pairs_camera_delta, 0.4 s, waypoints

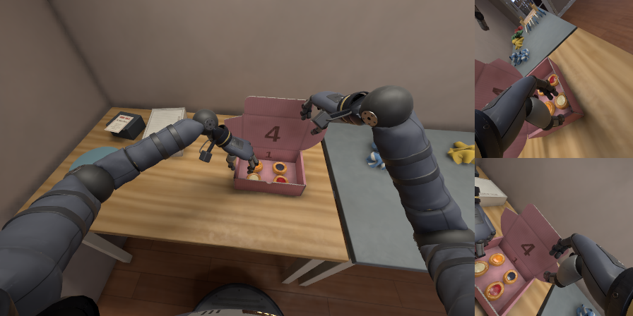R 210 -101 546, -2 39 92, -27 -89 37, 37, tips 15 20 125, 23 72 125, 6 73 125, -10 40 66, -22 39 60. L 14 37 673, 1 60 80, -99 -9 8, 42, tips 15 -18 125, 24 -75 126, 6 -75 125, -10 -40 66, -22 -39 60. Base. Head 3 50. Camera 654, 0 -64 -77

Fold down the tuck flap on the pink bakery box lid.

R: position x=-41 y=-74 z=+2 rotation rx=+4.4 ry=+9.1 rz=+16.6 grip=+1 thumb thumb_x=+0 thumb_y=+0 thumb_z=+0 index index_x=+0 index_y=+0 index_z=+0 middle middle_x=+0 middle_y=+0 middle_z=+0 ring ring_x=+0 ring_y=+0 ring_z=-1 little little_x=+0 little_y=+0 little_z=+0 | L: position x=-10 y=-21 z=+23 rotation rx=-2.0 ry=-0.4 rz=+0.3 grip=-1 thumb thumb_x=-1 thumb_y=+1 thumb_z=+0 index index_x=+0 index_y=+0 index_z=+0 middle middle_x=+0 middle_y=+0 middle_z=+0 ring ring_x=-1 ring_y=+0 ring_z=+0 little little_x=+0 little_y=+0 little_z=+0 | base forward=+0 left=+0 turn_left=+0.0
